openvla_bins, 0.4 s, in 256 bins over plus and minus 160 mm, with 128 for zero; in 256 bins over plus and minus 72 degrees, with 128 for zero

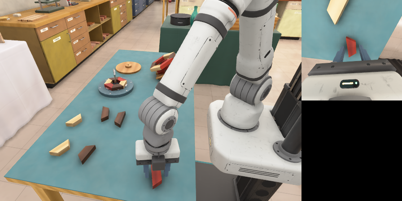R 17 212 529, 0 81 59, 100 -4 6, 46. Base. Camera 513, 0 -81 -59

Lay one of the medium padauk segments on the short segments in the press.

128 133 132 128 128 128 106 128 128 128
